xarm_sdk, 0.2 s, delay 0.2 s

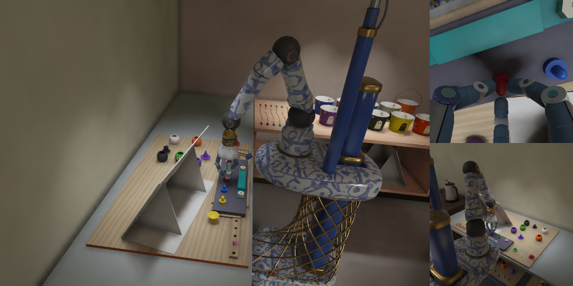R 351 146 69, 0 0 -100, 74 67 0, 17, tips 0 -16 146, 15 8 146, -14 8 146. Base. Camera 309 1219 787, 8 -88 -47, -99 -12 6
arm.set_servo_cartesian([350.6, 146.1, 69.3, 180.0, 0.0, 132.4])
arm.set_gripper_position(103)
arm.move_thumb(0.0, -16.4, 146.3)
arm.move_index(14.8, 8.3, 146.2)
arm.move_middle(-14.4, 8.0, 146.0)
base.move(0.0, 0.0, 0.0)

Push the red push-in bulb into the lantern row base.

arm.set_servo_cartesian([350.0, 145.9, 78.7, 180.0, 0.0, 132.4])
arm.set_gripper_position(4)
arm.move_thumb(0.0, -7.3, 146.9)
arm.move_index(7.5, 3.8, 147.0)
arm.move_middle(-7.2, 3.7, 146.9)
base.move(0.1, 0.0, 0.0)
